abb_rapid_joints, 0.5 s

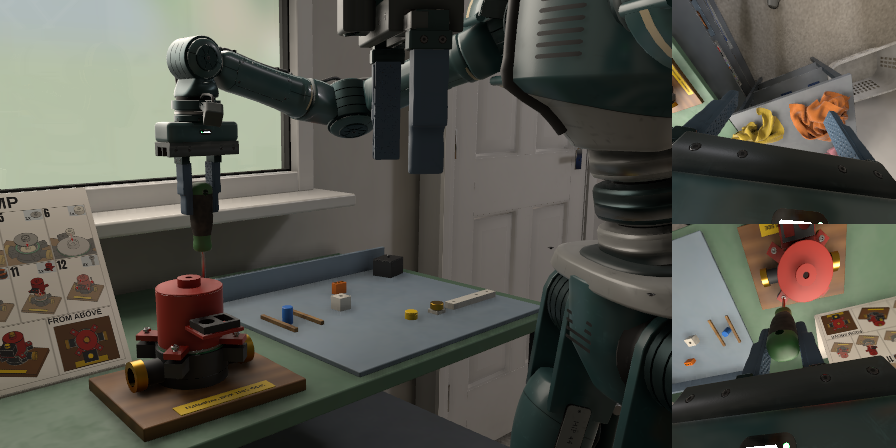R joints 61 37 -52 84 64 -105 93, 527 -242 254, 0 0 -100, 84 54 0, 31. L joints 102 72 -90 127 100 -97 56, 345 282 365, 0 0 -100, 0 100 0, 110. Torso joints 494. Base. Camera 451 739 393, -12 -98 -17, -99 13 0
T_ROB_R: MoveAbsJ [60.7,36.5,-52.4,84.1,64.2,-104.9,93.4], vmax, fine, tool0;
T_ROB_R: g_MoveTo 31.0;
T_ROB_L: MoveAbsJ [102.3,72.0,-90.0,127.3,100.2,-96.9,55.9], vmax, fine, tool0;
T_ROB_L: g_MoveTo 110.0;
Set_torso [493.6];
Set_base [0.0,0.0,0.0];

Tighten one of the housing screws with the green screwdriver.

T_ROB_R: MoveAbsJ [60.2,36.3,-50.7,84.5,63.8,-106.8,157.5], vmax, fine, tool0;
T_ROB_R: g_MoveTo 21.9;
Set_base [-0.3,0.1,0.0];
